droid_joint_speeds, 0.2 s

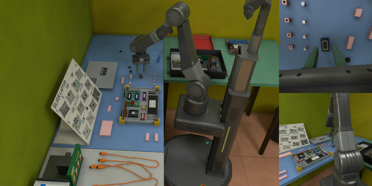R joints 16 30 99 0 52 54, 447 -176 44, -1 0 -100, 94 35 0, 34. Torso joints 373. Base. Camera 95 1314 1151, 18 -74 -65, -97 -24 0

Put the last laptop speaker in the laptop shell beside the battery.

[0.00, 0.01, 0.00, 0.00, 0.00, 0.00, 0.69, 0.000, 0.000, 0.000, 0.00]
